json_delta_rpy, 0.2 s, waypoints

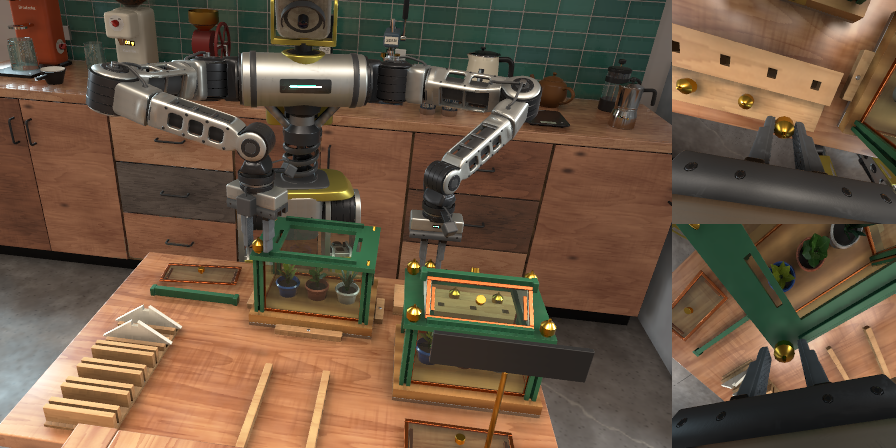R 406 -115 191, 0 0 -100, 59 81 0, 35. L 352 267 94, 0 0 -100, -24 -97 0, 24. Base. Camera 1378 -117 735, -88 14 -46, 14 99 5

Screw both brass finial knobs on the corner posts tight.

{"right": {"position": {"x": 0.0, "y": 0.1, "z": -0.1}, "rotation": {"roll": 0.0, "pitch": 0.0, "yaw": 0.3}}, "left": {"position": {"x": -4.5, "y": -19.7, "z": 43.8}, "rotation": {"roll": 0.1, "pitch": 0.3, "yaw": 4.2}, "grip": 0.00}}
